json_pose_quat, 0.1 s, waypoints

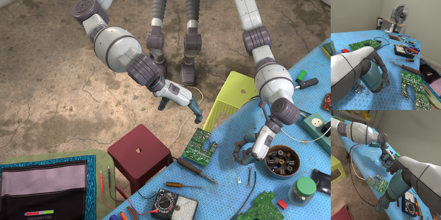R 931 49 198, 1 5 -100, 27 96 5, 119, tips 21 -14 152, 30 130 154, 6 130 154. L 1019 270 48, 3 -73 -68, -100 -4 0, 0, tips 24 -47 133, 28 -66 135, 9 -54 85. Camera 1746 44 1397, -56 -3 -83, -6 100 0
{"right": {"position": [0.931, 0.049, 0.198], "rotation": [0.001, 0.134, 0.991, 0.026], "gripper": 0.119, "thumb": [0.021, -0.014, 0.152], "index": [0.030, 0.130, 0.154], "middle": [0.006, 0.130, 0.154]}, "left": {"position": [1.019, 0.270, 0.048], "rotation": [0.277, 0.662, -0.636, 0.285], "gripper": 0.000, "thumb": [0.024, -0.047, 0.133], "index": [0.028, -0.066, 0.135], "middle": [0.009, -0.054, 0.085]}}

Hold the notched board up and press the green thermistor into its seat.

{"right": {"rotation": [0.000, 0.136, 0.990, 0.027], "middle": [0.006, 0.130, 0.155]}, "left": {"position": [1.017, 0.283, 0.117], "rotation": [0.254, 0.673, -0.645, 0.259], "thumb": [0.024, -0.048, 0.132], "index": [0.028, -0.064, 0.134], "middle": [0.009, -0.054, 0.086]}}
